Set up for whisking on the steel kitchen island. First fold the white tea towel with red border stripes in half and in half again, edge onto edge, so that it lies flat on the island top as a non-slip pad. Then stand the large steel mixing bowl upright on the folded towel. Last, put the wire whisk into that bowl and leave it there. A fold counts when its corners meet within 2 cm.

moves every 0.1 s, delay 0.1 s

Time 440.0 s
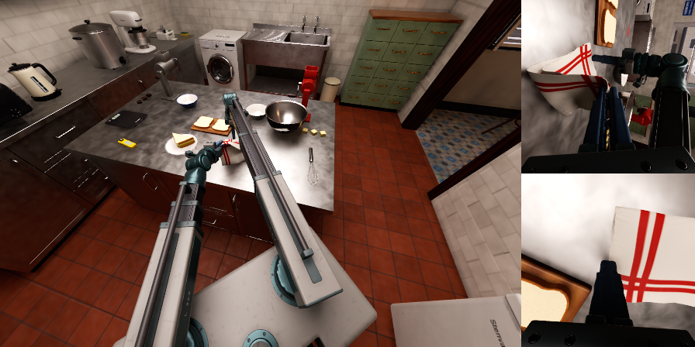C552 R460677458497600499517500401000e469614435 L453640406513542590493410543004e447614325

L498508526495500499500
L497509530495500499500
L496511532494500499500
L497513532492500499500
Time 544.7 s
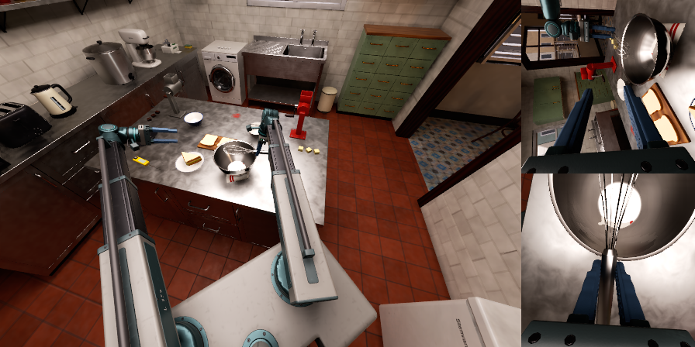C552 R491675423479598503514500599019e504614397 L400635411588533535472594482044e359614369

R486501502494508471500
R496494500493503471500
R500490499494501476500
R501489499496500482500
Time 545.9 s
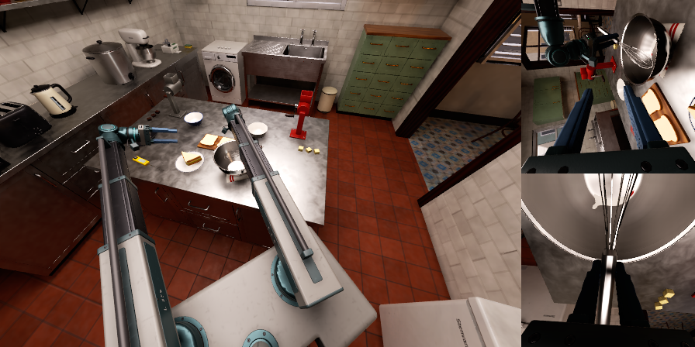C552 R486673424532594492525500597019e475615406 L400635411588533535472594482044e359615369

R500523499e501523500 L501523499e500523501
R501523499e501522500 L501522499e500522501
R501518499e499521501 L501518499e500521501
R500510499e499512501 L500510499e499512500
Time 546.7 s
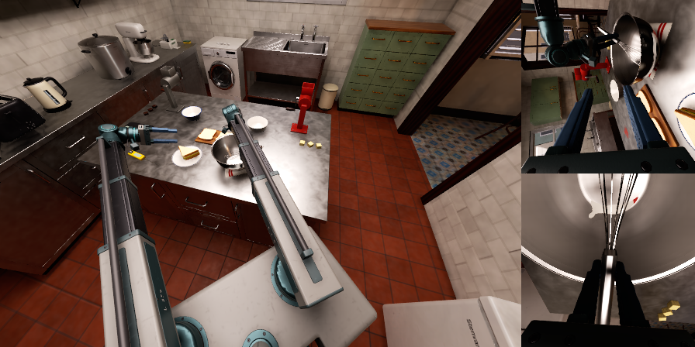C552 R486673424532595492525500597019e475614406 L400635411588533535472594482044e359614368

R501498499500500500523
hold
hold
hold
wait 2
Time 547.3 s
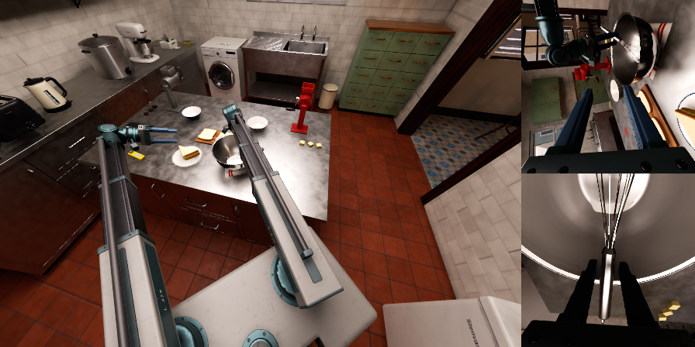C552 R486673424532594492525500597042e475614406 L400635411588533535472594482044e359614368

hold
hold
hold
hold
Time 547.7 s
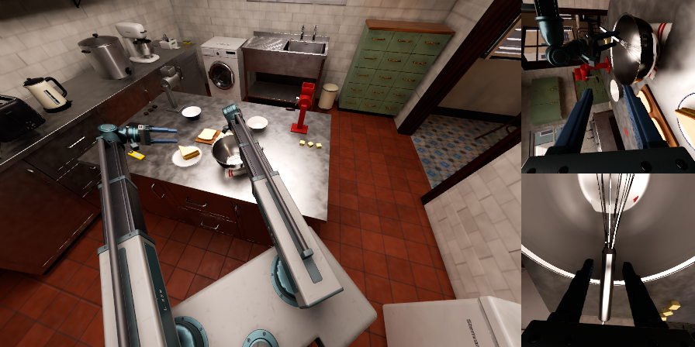C552 R486673424532594492525500597042e475614406 L400635411588533535472594482044e359614369

R500495499 L501495499
R500489499e499491500 L501489499e500491501
R500480499e499484501 L501480499e499484501
R501473499e498478501 L500473499e499478501
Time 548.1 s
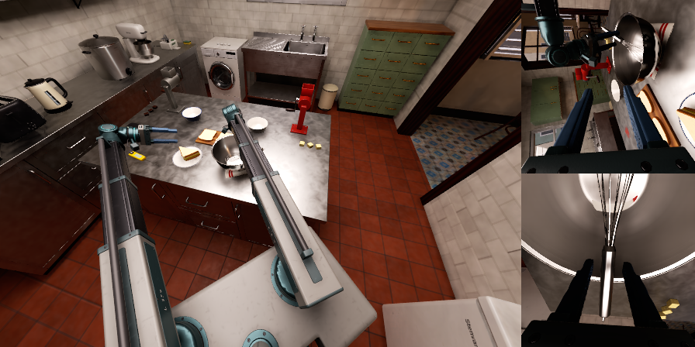C552 R486673424532594492525500597042e475614406 L400635411588533535472594482044e360614368

R501469499e496477502 L500469499e498477500
R500469499e496478501 L500470499e498478500
R500471499e498478501 L500473499e499478500
R500471499e500478501 L500474499e500478500
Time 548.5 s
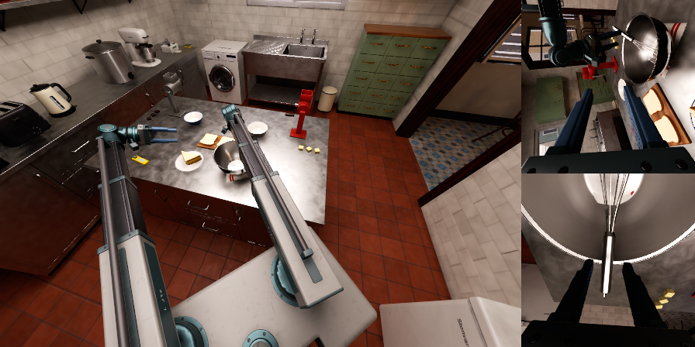C552 R486673424533594491525500597042e474614406 L400634411588531535474595482044e359614368

R501473499e500478500 L501475498e500478500
R500477499e503478499 L501479498e501478501
R501485499e502486500 L501487499e501486501
hold
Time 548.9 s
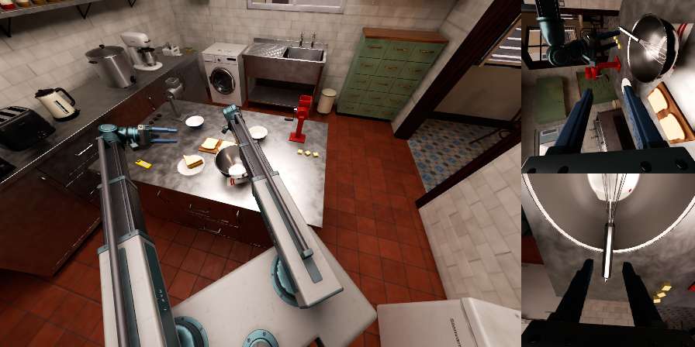C552 R486673424532595492525500597042e475614406 L400635411588533535472594482044e359614369

hold
hold
hold
hold
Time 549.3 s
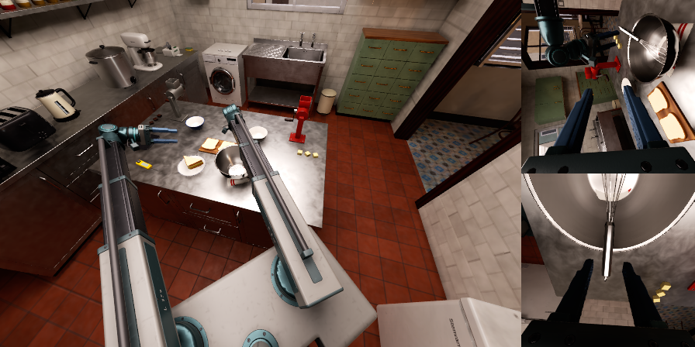C552 R486673424532594492525500597042e475614406 L400635411588533535472594482044e360614369

R500498499
hold
hold
hold
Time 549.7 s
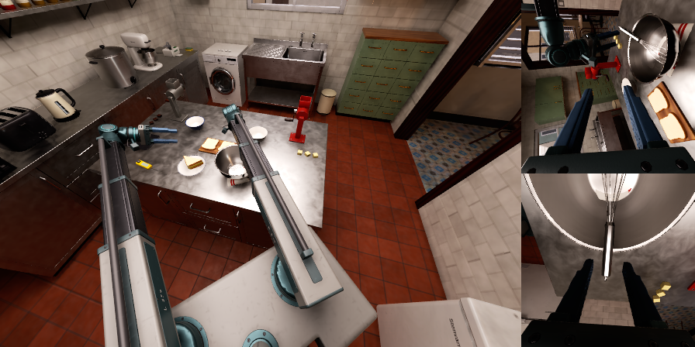C552 R486673424532594492525500597042e475614406 L400635411588533535472594482044e360614368

hold
hold
hold
hold
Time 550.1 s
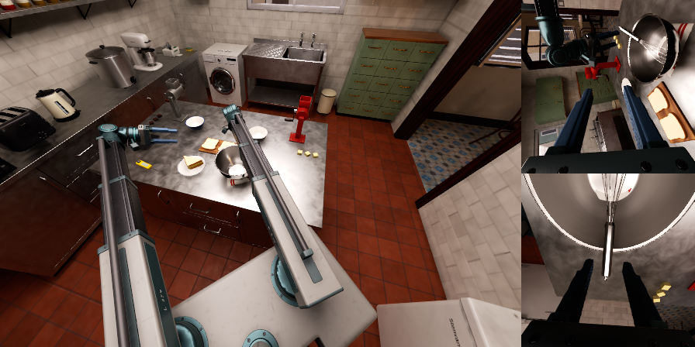C552 R486673424532594492525500597042e475614406 L400635411588533535472594482044e360614368

done
